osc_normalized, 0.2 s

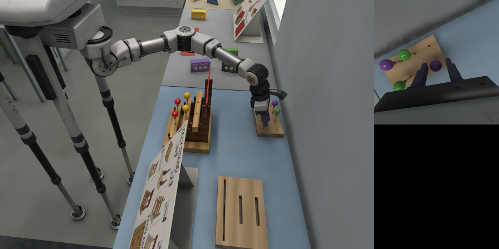R 915 13 84, 34 -5 -94, -13 -99 0, 44. Base. Camera 733 -815 856, -13 69 -71, 98 18 -1

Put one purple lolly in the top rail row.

[0.001, 0.004, 0.002, 0.000, 0.000, 0.000, 0.92, 0.000, 0.000, 0.000]
